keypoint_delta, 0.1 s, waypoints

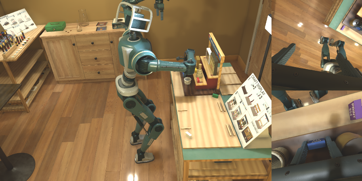R 318 1147 1737, -21 98 1, 3 0 100, 48. L 147 741 2058, 0 100 0, 21 0 -98, 110. Base. Camera 2014, -5 59 80, 100 9 0

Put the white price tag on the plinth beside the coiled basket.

R509450480495499501509501499 L500500500 B500500500
